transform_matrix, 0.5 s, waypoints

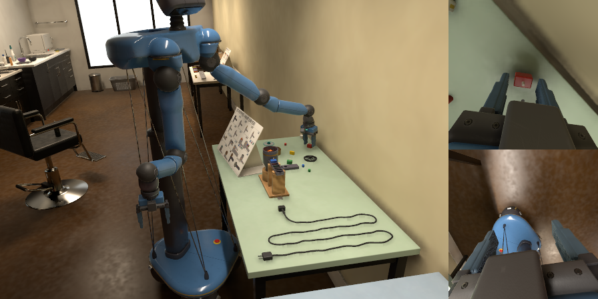R 135 -520 89, 0 0 -100, -82 -58 0, 94. L 569 584 31, 6 13 -99, 90 -43 0, 48. Base. Camera 856 -1459 886, -36 84 -40, 93 37 -5
right matrix: 0.576 -0.817 -0.002 0.135 -0.817 -0.576 0.002 -0.520 -0.003 0.000 -1.000 0.089; gripper: 0.094
left matrix: 0.426 0.902 0.065 0.569 0.893 -0.431 0.128 0.584 0.143 0.003 -0.990 0.031; gripper: 0.048
base: 0.000 0.000 0.000

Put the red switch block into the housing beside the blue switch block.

left matrix: 0.426 0.902 0.065 0.568 0.893 -0.431 0.129 0.584 0.144 0.003 -0.990 0.028; gripper: 0.008
